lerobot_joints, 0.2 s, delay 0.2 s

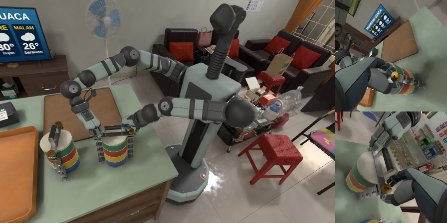R joints 118 19 31 51 -4 -75 -91, 604 -160 213, -1 -1 -100, -9 100 -1, 29, tips 12 18 104, 20 60 105, 5 60 105, -8 34 54. L joints 126 12 61 94 26 -23 -65, 477 -81 214, 0 -1 -100, -26 97 -1, 30, tips 13 -18 104, 20 -61 105, 5 -61 105, -8 -34 54. Torso joints 679. Base. Camera 775 330 810, -59 -45 -67, -71 69 15
{"right_j1.pos": 117.8, "right_j2.pos": 18.6, "right_j3.pos": 30.8, "right_j4.pos": 51.1, "right_j5.pos": -3.6, "right_j6.pos": -75.0, "right_j7.pos": -90.6, "right_grip.pos": 36, "right_thumb_x.pos": 12.2, "right_thumb_y.pos": 18.4, "right_thumb_z.pos": 104.1, "right_index_x.pos": 19.8, "right_index_y.pos": 60.0, "right_index_z.pos": 105.0, "right_middle_x.pos": 5.1, "right_middle_y.pos": 60.0, "right_middle_z.pos": 104.7, "right_ring_x.pos": -8.3, "right_ring_y.pos": 34.0, "right_ring_z.pos": 53.6, "left_j1.pos": 126.0, "left_j2.pos": 11.8, "left_j3.pos": 61.1, "left_j4.pos": 94.2, "left_j5.pos": 25.8, "left_j6.pos": -22.9, "left_j7.pos": -64.6, "left_grip.pos": 37, "left_thumb_x.pos": 12.6, "left_thumb_y.pos": -18.3, "left_thumb_z.pos": 104.4, "left_index_x.pos": 19.8, "left_index_y.pos": -60.6, "left_index_z.pos": 105.1, "left_middle_x.pos": 4.9, "left_middle_y.pos": -60.5, "left_middle_z.pos": 105.1, "left_ring_x.pos": -8.5, "left_ring_y.pos": -33.5, "left_ring_z.pos": 54.3, "t1.pos": 679.1, "forward.pos": 0.0, "left.pos": 0.0, "turn_left.pos": 0.0}

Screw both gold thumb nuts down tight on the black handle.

{"right_j1.pos": 117.6, "right_j2.pos": 18.5, "right_j3.pos": 30.8, "right_j4.pos": 50.7, "right_j5.pos": -3.7, "right_j6.pos": -75.6, "right_j7.pos": -90.8, "right_grip.pos": 26, "right_thumb_x.pos": 12.2, "right_thumb_y.pos": 22.5, "right_thumb_z.pos": 104.1, "right_index_x.pos": 19.8, "right_index_y.pos": 56.0, "right_index_z.pos": 105.0, "right_middle_x.pos": 5.1, "right_middle_y.pos": 57.2, "right_middle_z.pos": 104.7, "right_ring_x.pos": -8.3, "right_ring_y.pos": 34.0, "right_ring_z.pos": 55.8, "left_j1.pos": 125.8, "left_j2.pos": 11.6, "left_j3.pos": 61.2, "left_j4.pos": 93.8, "left_j5.pos": 25.8, "left_j6.pos": -23.5, "left_j7.pos": -64.5, "left_grip.pos": 25, "left_thumb_x.pos": 12.6, "left_thumb_y.pos": -23.3, "left_thumb_z.pos": 104.4, "left_index_x.pos": 19.8, "left_index_y.pos": -56.6, "left_index_z.pos": 105.1, "left_middle_x.pos": 4.9, "left_middle_y.pos": -55.5, "left_middle_z.pos": 105.1, "left_ring_x.pos": -8.5, "left_ring_y.pos": -33.8, "left_ring_z.pos": 55.7, "t1.pos": 679.1, "forward.pos": 0.0, "left.pos": 0.0, "turn_left.pos": 0.0}
